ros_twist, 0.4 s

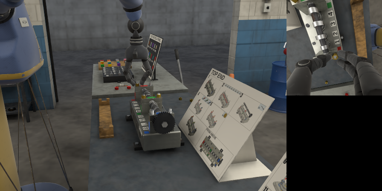R 667 -118 183, 1 0 -100, -97 25 -1, 18, tips 0 -21 176, 15 19 178, -15 20 178. Base. Camera 561 -1335 513, 10 94 -31, 99 -11 -2

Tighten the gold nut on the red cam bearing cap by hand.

twist: {linear: {x: 0.000, y: 0.005, z: -0.001}, angular: {x: -0.02, y: -0.01, z: 1.81}}
gripper: {position: 0.018}
thumb: {thumb_x: 0.000, thumb_y: 0.000, thumb_z: 0.000}
index: {index_x: 0.000, index_y: 0.000, index_z: 0.000}
middle: {middle_x: 0.000, middle_y: 0.000, middle_z: 0.000}
cmd_vel: {linear: {x: 0.000, y: 0.000}, angular: {z: 0.000}}
